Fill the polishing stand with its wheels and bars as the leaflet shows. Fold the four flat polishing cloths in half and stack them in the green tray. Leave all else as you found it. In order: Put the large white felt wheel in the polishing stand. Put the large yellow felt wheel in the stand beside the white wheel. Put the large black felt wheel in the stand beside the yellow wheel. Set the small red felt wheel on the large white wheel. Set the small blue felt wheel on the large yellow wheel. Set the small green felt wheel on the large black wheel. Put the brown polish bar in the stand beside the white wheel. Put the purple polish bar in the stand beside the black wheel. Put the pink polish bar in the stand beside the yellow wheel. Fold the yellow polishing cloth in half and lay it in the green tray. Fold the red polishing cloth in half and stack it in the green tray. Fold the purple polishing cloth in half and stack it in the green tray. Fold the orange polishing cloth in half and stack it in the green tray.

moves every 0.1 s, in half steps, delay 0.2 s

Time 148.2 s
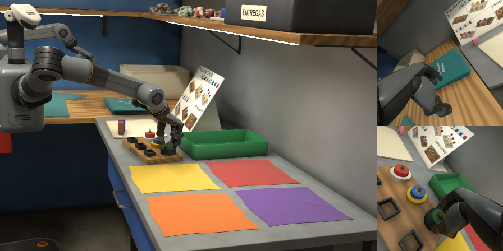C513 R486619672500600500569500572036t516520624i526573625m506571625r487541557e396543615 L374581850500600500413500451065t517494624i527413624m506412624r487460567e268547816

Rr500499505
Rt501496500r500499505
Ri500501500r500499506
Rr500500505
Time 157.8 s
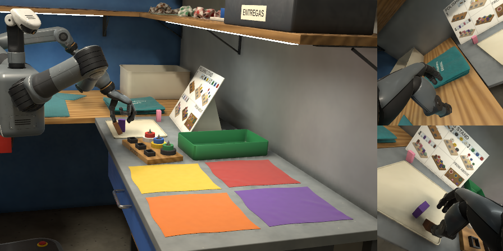C513 R434615746500600500597500525044t517517624i526577625m506577624r487540567e421544651 L374586850500600500413500451065t517494624i527413624m506412624r487460567e268551816

Re491530491 L500540500e500540500
Re493532493 L500540500e500542500
Re493532495 L500540500e500542500
Re493530495 L500538500e500540500
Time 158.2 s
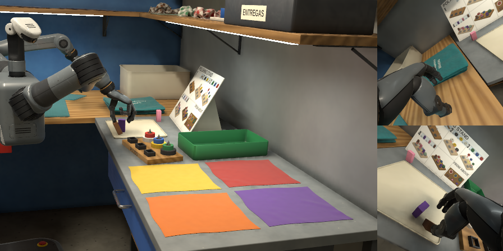C513 R434615746500600500597500525044t517517624i526577625m506577624r487540567e419550649 L374595850500600500413500451065t517494624i527413624m506412624r487460567e268559816

R498500500e493528495 L500536500e500536500
Re494526497 L500532498e500532500
Re494522497 L500526500e500528500
R500502500e496518498 L500520500e500522500
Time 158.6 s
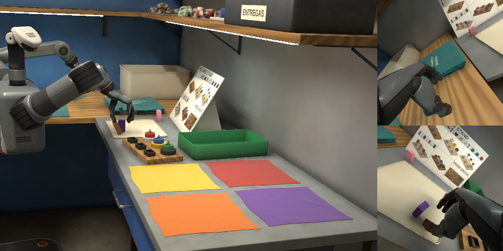C513 R434615746500600500597500525044t517517624i526577625m506577624r487540567e417556648 L374603850500600500413500451065t517494624i527413624m506412624r487460567e268568816

Re498512500 L500514500e500516500
L500508500
Rt500499500 L500504500
hold
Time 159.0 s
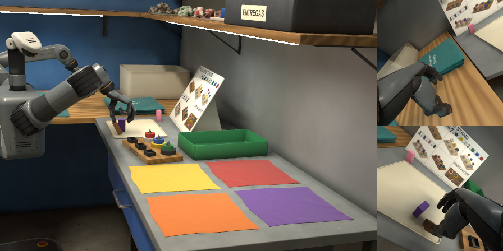C513 R434615746500600500597500525044t517517624i526577625m506577624r487540567e417560648 L374607850500600500413500451065t517494624i527413624m506412624r487460567e268573816

hold
hold
R504500500
R508500501e496494502
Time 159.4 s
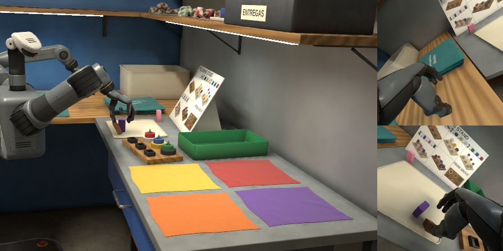C513 R434615746500600500597500525044t517516624i526577625m506577624r487540567e417560648 L374607850500600500413500451065t517494624i527413624m506412624r487460567e268573816

R510500503e494490501
R508500503t500501500e494490501
R508502501e494492501
R508502501e494492501
